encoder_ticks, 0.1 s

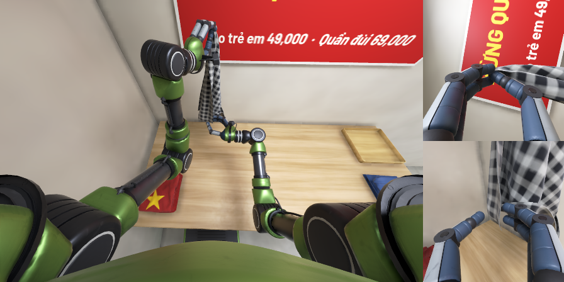R joints -1 4 102 89 -87 16, 584 -2 1154, 67 74 0, 74 -67 0, 29, tips 0 -24 145, 12 23 147, -12 23 147. L joints -18 42 130 8 -108 -2, 640 1 1529, 87 -44 23, 21 -10 -97, 0, tips 0 4 141, 12 -6 143, -12 -6 143. Torso joints 727. Base. Head 0 57. Camera 104 -1 1719, 54 0 -84, 0 -100 0
2038,2094,3207,3062,1055,2225,29,0,-24,145,12,23,147,-12,23,147,1843,2521,3525,2144,821,2030,0,0,4,141,12,-6,143,-12,-6,143,727,0,0,2048,2048,2700

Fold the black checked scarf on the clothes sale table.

2029,2101,3200,3059,1064,2225,30,0,-24,145,12,23,147,-12,23,147,1843,2521,3525,2145,822,2030,0,0,-16,129,12,11,135,-12,10,135,727,0,0,2048,2048,2700
